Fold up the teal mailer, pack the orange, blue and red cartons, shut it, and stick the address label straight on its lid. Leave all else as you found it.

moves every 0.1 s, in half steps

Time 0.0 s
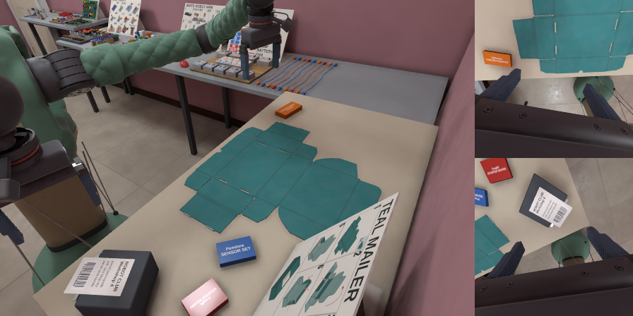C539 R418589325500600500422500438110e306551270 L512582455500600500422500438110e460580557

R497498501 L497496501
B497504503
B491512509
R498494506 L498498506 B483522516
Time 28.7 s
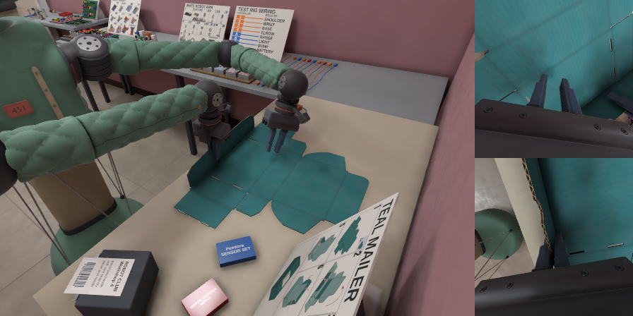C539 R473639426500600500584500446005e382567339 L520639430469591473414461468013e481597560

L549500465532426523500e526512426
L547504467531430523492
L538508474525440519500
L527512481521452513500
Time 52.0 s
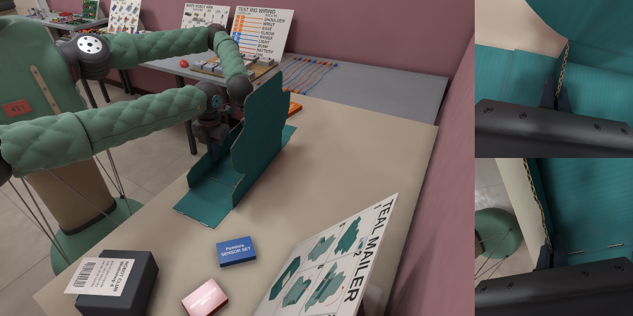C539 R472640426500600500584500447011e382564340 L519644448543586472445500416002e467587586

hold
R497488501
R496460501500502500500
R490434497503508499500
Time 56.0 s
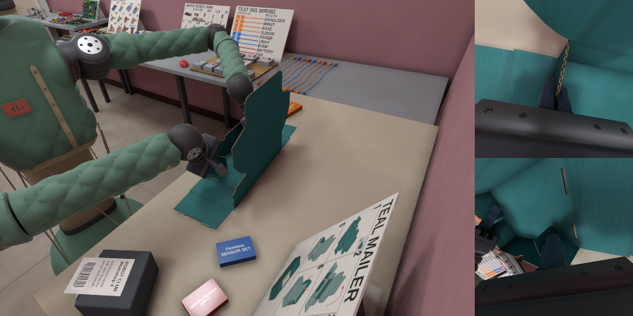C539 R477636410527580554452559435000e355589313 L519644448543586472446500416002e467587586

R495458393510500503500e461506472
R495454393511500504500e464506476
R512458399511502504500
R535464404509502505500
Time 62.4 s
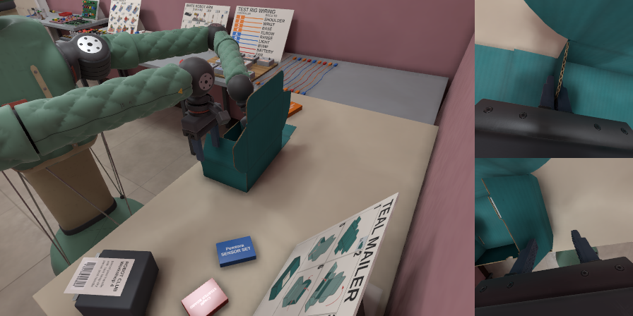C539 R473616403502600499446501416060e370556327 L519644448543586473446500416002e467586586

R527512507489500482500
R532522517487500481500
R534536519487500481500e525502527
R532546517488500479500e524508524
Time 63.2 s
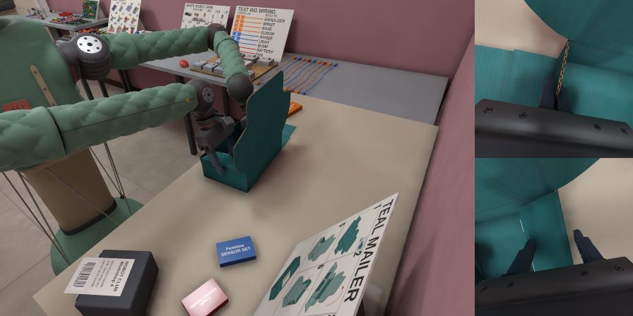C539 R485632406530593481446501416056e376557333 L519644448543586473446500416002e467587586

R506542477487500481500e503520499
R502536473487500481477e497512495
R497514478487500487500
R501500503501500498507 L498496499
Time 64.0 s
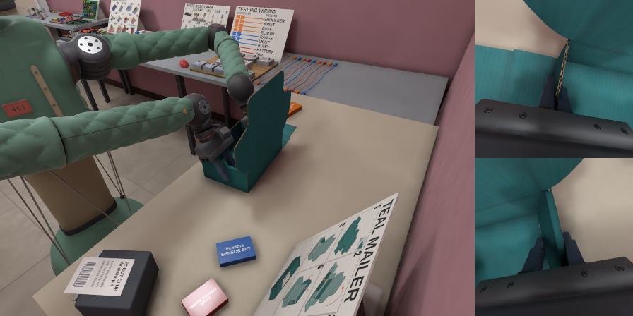C539 R486638403539589476447501415032e375559332 L520644448543586473446500416002e467587586

R501496490498498499511
R504498480494496498509
R502506480494498494500
R497512484492500491484
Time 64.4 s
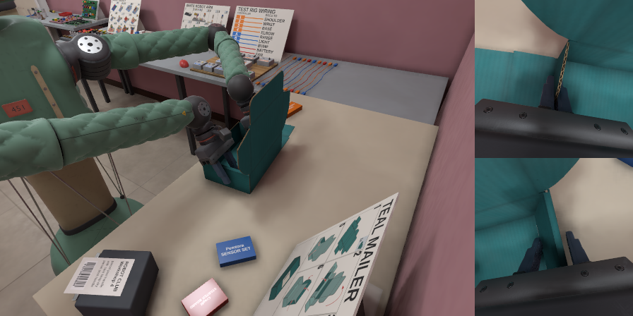C539 R487638400541588475448500414042e374559331 L519644448543586473446500416002e467587586

R497510491491500495500
R497504497490500499500
hold
R497500501
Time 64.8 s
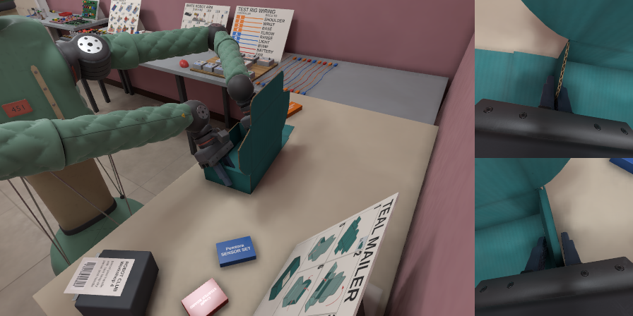C539 R487640399543585470448496415027e375558332 L519644448543586473446500416002e467586586

R496500499498500499500
R496498499498500499482
hold
hold
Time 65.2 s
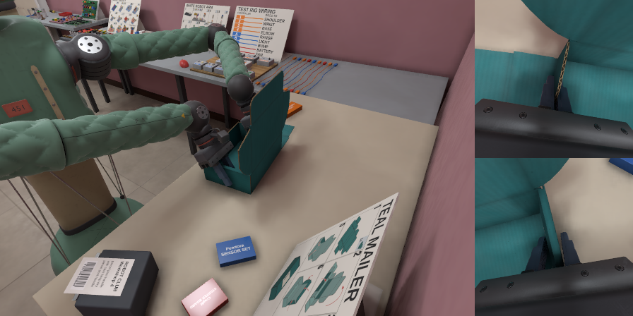C539 R487640399543585469448495415019e375558332 L519644448543586473446500416002e467586586

hold
R500502500
R500504500
R498508499499502502497 L494496498498502499521
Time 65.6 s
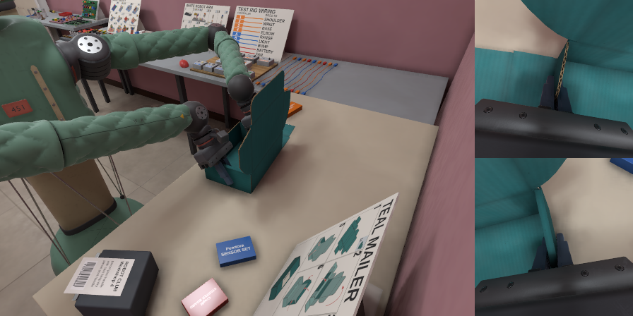C539 R487640399544585470449496414011e374558331 L520644449543586473447500415002e467587586

R498514499499502502497
R498518499497502501504
R498518499e517508518
R498520499e517508518 L495490503
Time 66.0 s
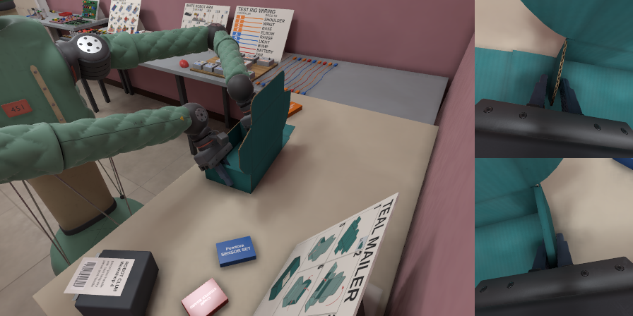C539 R487642399545585471450497414011e374559331 L519644448543586472446500416023e467586586

R498524499e518520516 L489476509
R498526499e518522516 L481460513
R500528500 L475450513
R501532498 L472446514
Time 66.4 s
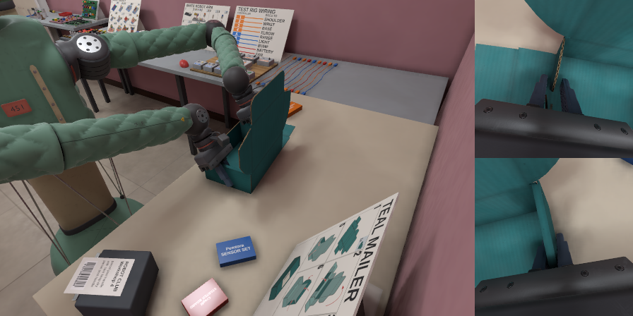C539 R487643399543586472449497414011e374560331 L515637451543586472446500416023e465583589

R501534498 L474444517
R501534498492504498510 L476450515
R501534498 L479456512
L487470508
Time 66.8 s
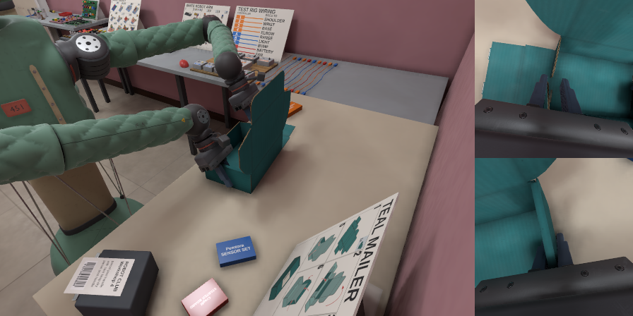C539 R486643399542587473449497414020e375561331 L510626454543586472446500416023e462579593

R503532497 L495486503
hold
R503530497492504493492
hold
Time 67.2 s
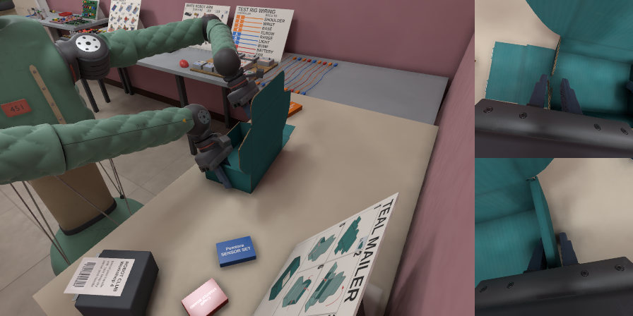C539 R486644399540587473449496414021e375561332 L510624454543586472446500416023e462578593

R505530497
hold
hold
R505530497490502491500
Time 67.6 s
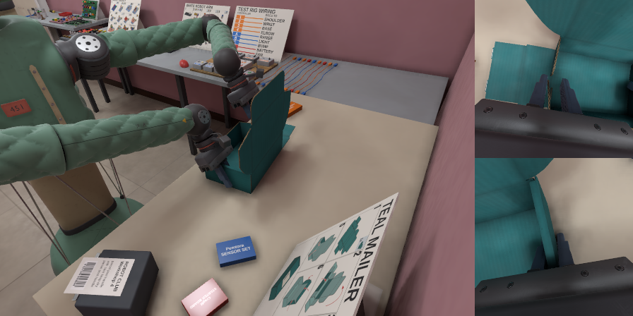C539 R486644399540588473449496414013e375561332 L510624454543586472446500416023e462578593

hold
hold
hold
R505512497492502491487 L515500518492502512500
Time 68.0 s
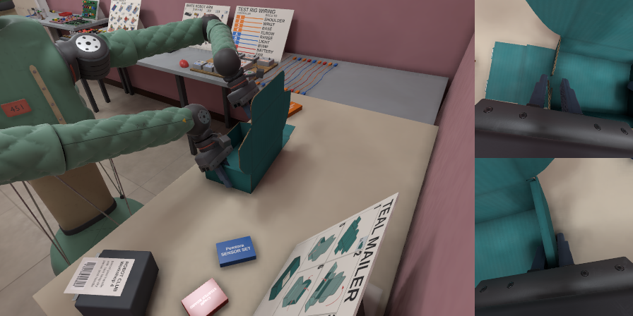C539 R486643399540587473449496414013e375561332 L510624454543586472446500416023e462578593

R505498497 L536504537483506528488
R505496497 L552504555474508540500
R501498498 L557502563471510545484
L557504569470510547500
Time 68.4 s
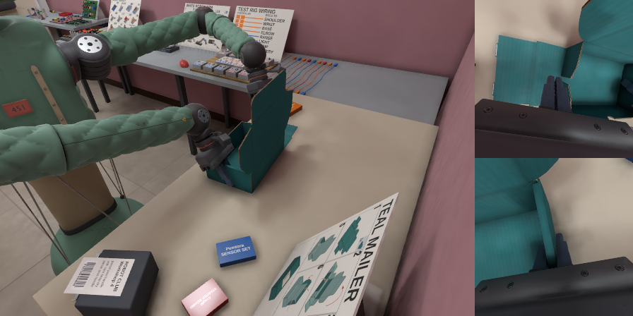C539 R487643399543586473449498414010e374561331 L521627465516588455445470422000e454571602

L552512572471510550500
L547520574473512552500
L544528579474512553500
R497500495499502496500e506504506 L532526569477512545500
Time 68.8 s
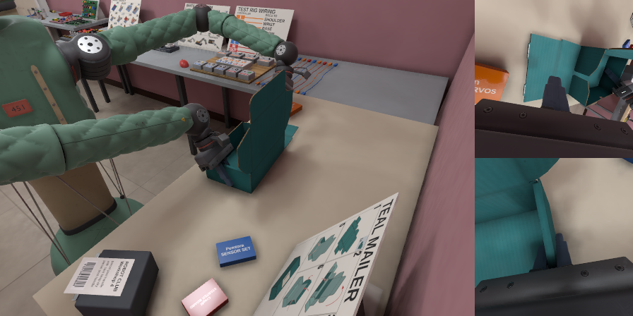C539 R487642399543586472449498414009e374561331 L532632482480576438458436436000e453570603

R497496495508502490500e494512492 L523522558481510538500
R497496495515500486500 L510512533490506524500
R496496494522500484500
R495496496516500488500 L485498482
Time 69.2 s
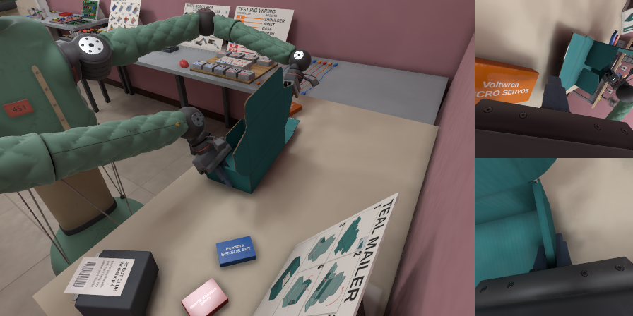C539 R487642398549585481448511415009e369564325 L536635490463564432469423444000e455573601

L474500462
L471504453
L471504453
R499498502492500504500 L471478453
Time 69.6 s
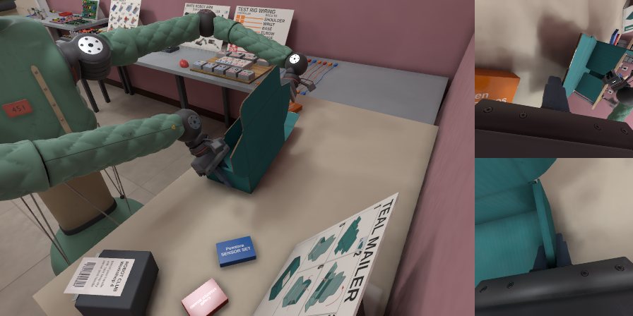C539 R487642398551585483449514415009e368565324 L530636481463564433468423444000e456574600

R499498502482500509500 L471444455
R500498506478500510500 L467432452518500489500
R500498506480500508500e538484544 L467440452543502476500
R499500504488498505500 L465444445557502468500
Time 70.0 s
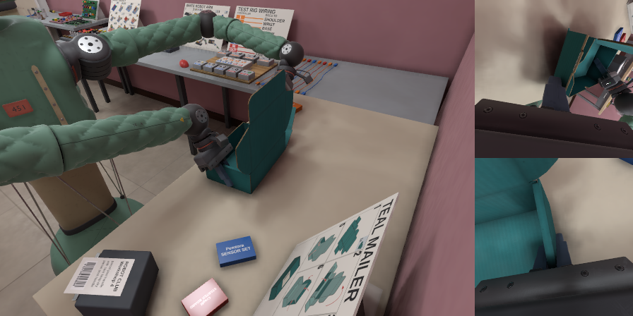C539 R487642399543585471448498415009e374560331 L524624471468577445462436433000e459575597

R498504499 L466454443560500465517
L468464443563498462500e570546407
R498504499494500500500 L472472449563498462531
L477478461550498470500
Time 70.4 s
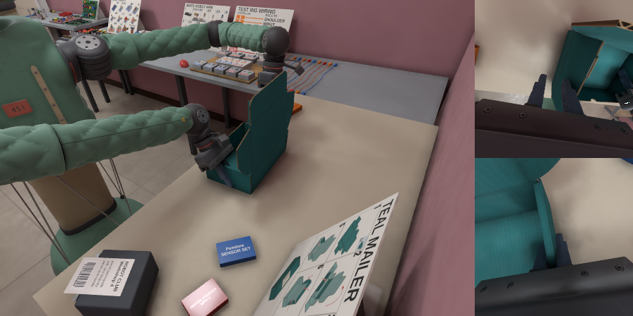C539 R487642399543586472448498415009e374560331 L518617459492599486451484414036e471583581

L483486474529500482525
L490494484509500484500
L494498485497500484513
L492508479489500482500
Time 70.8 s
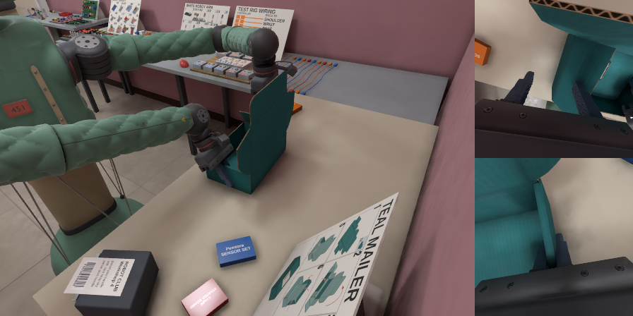C539 R487642399543586472448498415009e374560331 L516616455505600497451500413069e475585574

R499502502 L487518468488500479500
L486532466488500479500
L485542468487500481507
L492550479489500482500
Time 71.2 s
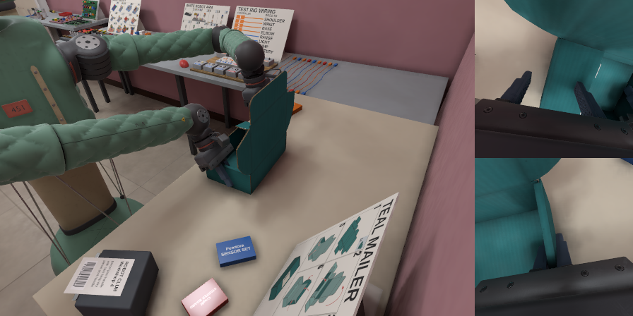C539 R487642399543586472448498415009e374560331 L514623448521597488451500413076e474587576

L499552491489500482493
L506548502488500479500
L510546509488500479479
L512542516489502482500
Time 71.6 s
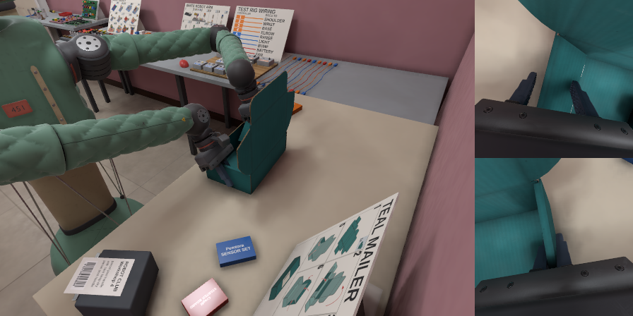C539 R487642399543586472448498415009e374560331 L515634447535592480451500413055e470587582

L513534517491502482489
L510522514491500482500
L506512513492500485481
L500504506499500489500
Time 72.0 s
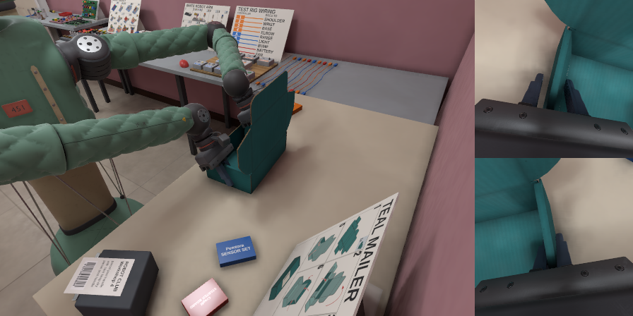C539 R487643400542586472448498414009e375560332 L517640449545585473450499413031e466584588

L504504506509498492478
hold
hold
hold
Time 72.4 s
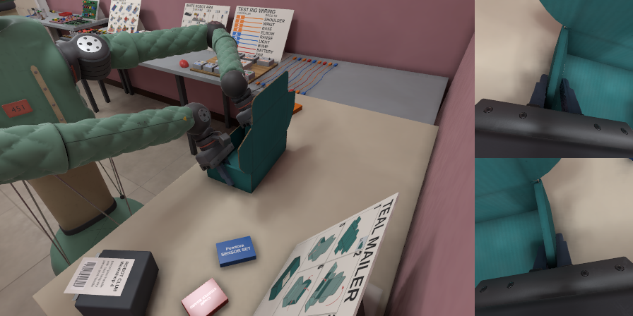C539 R487643400542586472448498414009e375561332 L517639449547584473450500414021e466584588

L504506508509496497500
hold
hold
L503512505
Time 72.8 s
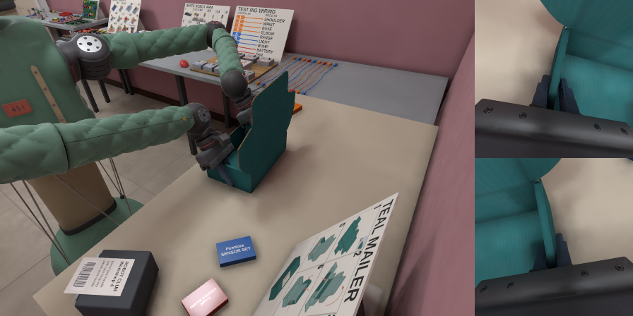C539 R487643400542586472448498414009e375561332 L517639449547584473449500414018e466584588

R496500492492500498515 L503516505
R496496492 L501520504
R498492493 L501526503
R499492497 L501528503
